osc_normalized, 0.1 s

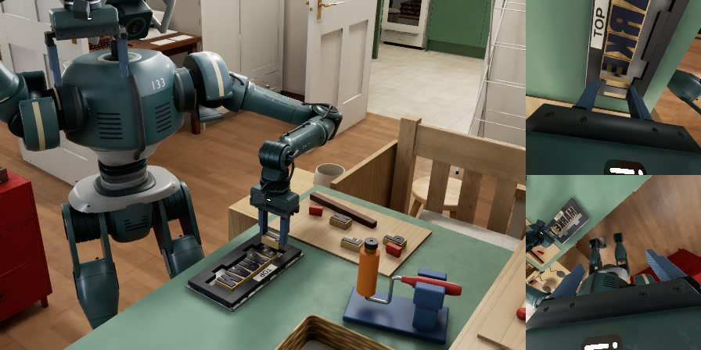R 318 -126 1328, 0 0 -100, 0 -100 0, 110. L 373 239 901, 2 -2 -100, -91 -41 -1, 49. Base. Camera 1369 -326 1627, -79 42 -44, 47 88 1

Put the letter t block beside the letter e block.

[0.000, 0.000, 0.000, 0.000, 0.000, 0.000, -1.00, -0.001, 0.002, -0.007, 0.000, 0.000, 0.000, 0.30, 0.000, 0.000, 0.000]
